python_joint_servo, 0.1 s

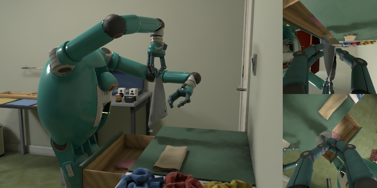R joints 118 44 -82 93 108 -104 -153, 429 -92 1134, 6 -28 -96, -70 -69 16, 0, tips 0 -9 146, 12 3 148, -12 4 146. L joints 64 41 -45 63 -55 86 3, 492 77 960, -32 -81 -49, 92 -39 3, 29, tips 0 24 146, 12 -22 147, -12 -23 147. Torso joints 487. Base. Camera 758 -1509 1299, -27 95 -17, 96 27 -1
right.servo_j([2.057, 0.766, -1.432, 1.629, 1.882, -1.813, -2.674])
right.gripper.move(0.000)
right.move_thumb(0.000, -0.009, 0.146)
right.move_index(0.012, 0.003, 0.148)
right.move_middle(-0.012, 0.004, 0.146)
left.servo_j([1.110, 0.711, -0.789, 1.099, -0.962, 1.503, 0.044])
left.gripper.move(0.029)
left.move_thumb(0.000, 0.024, 0.146)
left.move_index(0.012, -0.022, 0.147)
left.move_middle(-0.012, -0.023, 0.147)
torso.move(0.487)
base.move(0.000, 0.000, 0.000)

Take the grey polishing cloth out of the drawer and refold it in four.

right.servo_j([2.053, 0.772, -1.423, 1.647, 1.870, -1.810, -2.713])
right.move_thumb(0.000, 0.005, 0.139)
right.move_index(0.012, -0.010, 0.142)
right.move_middle(-0.012, -0.005, 0.142)
left.servo_j([1.141, 0.673, -0.800, 1.041, -0.954, 1.556, 0.012])
left.gripper.move(0.030)
left.move_index(0.012, -0.023, 0.147)
